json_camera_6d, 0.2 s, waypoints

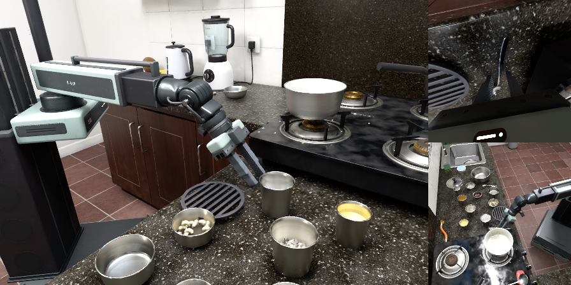R 107 87 786, 59 79 13, 55 -52 65, 32. Camera 429, -5 -91 -41
{"arm": {"position": [0.107, 0.087, 0.786], "rotation": [-0.582, 0.316, 0.749, 0.555, -0.519, 0.650], "gripper": 0.032}}

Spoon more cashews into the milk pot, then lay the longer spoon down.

{"arm": {"position": [0.107, 0.081, 0.783], "rotation": [-0.582, 0.316, 0.749, 0.555, -0.520, 0.650], "gripper": 0.032}}
